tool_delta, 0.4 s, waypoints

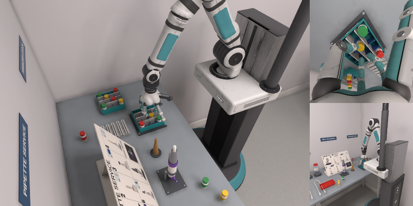R -24 858 793, -3 100 -1, -93 -3 -36, 32, tips 0 -24 147, 112 -36 130, 14 20 146, -14 19 146, -107 -35 134. Base. Camera 947, 0 71 71, 100 0 0

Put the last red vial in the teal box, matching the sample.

R498578471450497500501t500500500i500500500m500500500r500500500l495499496 B500500500
